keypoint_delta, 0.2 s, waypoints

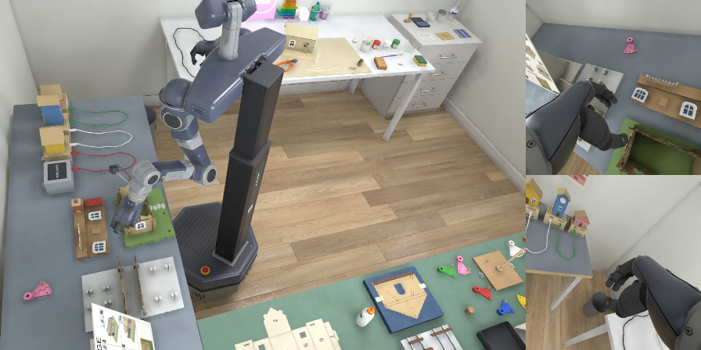R -122 1085 1624, -25 97 6, -94 -26 20, 17, tips 15 31 124, 24 63 126, 6 63 125, -10 40 66, -21 40 59. L -291 1223 813, -13 94 30, 37 -24 90, 60, tips 15 -10 125, 24 -84 125, 6 -85 125, -10 -41 66, -22 -39 59. Base. Camera 2147, 13 74 66, 99 -17 0

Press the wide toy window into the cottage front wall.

R500500500505501499496499501t500500500i500500500r500500500l499500500 L474502505517511480535504482t500500500i500500500m500500500r500500500l500500500 B500500500
